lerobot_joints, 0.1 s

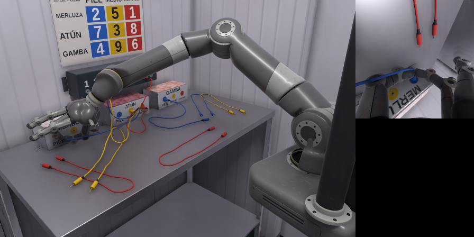R joints 0 56 55 82 -49 27 -41, 677 524 43, 30 63 -72, -15 77 62, 0, tips 0 -13 157, 30 102 173, 0 9 159, -30 102 173. Torso joints 680. Base. Camera -267 682 475, 76 -52 -39, -57 -82 -2
{"j1.pos": -0.2, "j2.pos": 55.6, "j3.pos": 55.3, "j4.pos": 81.6, "j5.pos": -49.4, "j6.pos": 27.0, "j7.pos": -41.0, "grip.pos": 0, "thumb_x.pos": 0.0, "thumb_y.pos": -13.2, "thumb_z.pos": 157.3, "index_x.pos": 30.3, "index_y.pos": 102.1, "index_z.pos": 172.8, "middle_x.pos": 0.0, "middle_y.pos": 9.2, "middle_z.pos": 159.2, "ring_x.pos": -30.3, "ring_y.pos": 102.4, "ring_z.pos": 172.7, "t1.pos": 680.3, "forward.pos": 0.0, "left.pos": 0.0, "turn_left.pos": 0.0}

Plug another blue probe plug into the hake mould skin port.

{"j1.pos": -0.1, "j2.pos": 55.7, "j3.pos": 55.5, "j4.pos": 81.6, "j5.pos": -49.4, "j6.pos": 27.2, "j7.pos": -41.2, "grip.pos": 10, "thumb_x.pos": 0.0, "thumb_y.pos": -21.3, "thumb_z.pos": 158.2, "index_x.pos": 30.3, "index_y.pos": 122.6, "index_z.pos": 158.8, "middle_x.pos": 0.0, "middle_y.pos": 19.4, "middle_z.pos": 160.1, "ring_x.pos": -30.3, "ring_y.pos": 123.4, "ring_z.pos": 158.0, "t1.pos": 680.3, "forward.pos": 0.0, "left.pos": 0.0, "turn_left.pos": 0.0}
